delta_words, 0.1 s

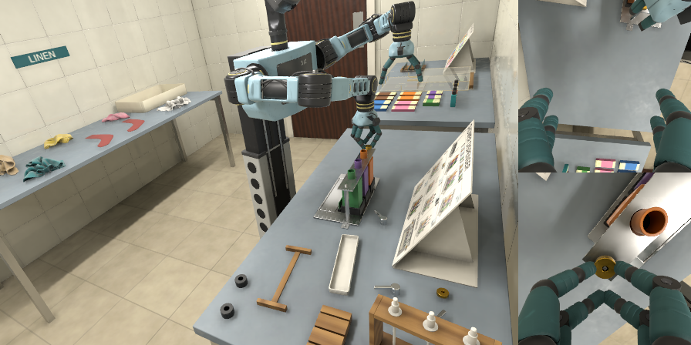R 316 536 1139, -1 100 0, -98 -1 -20, 17, tips 18 -16 130, 19 17 130, -19 4 126, -19 -6 126. L 474 339 1237, 0 100 0, -92 0 40, 112, tips 19 66 131, 19 -67 131, -19 -66 131, -19 66 131. Base. Camera 686, -8 46 89, 99 17 0

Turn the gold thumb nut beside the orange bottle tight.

R right 11 near 1 cw 35 close 15t500520491i500470484m500483490r500517490 L right 0 close 1t500500500i500500500m500500500r500499500 B500500500
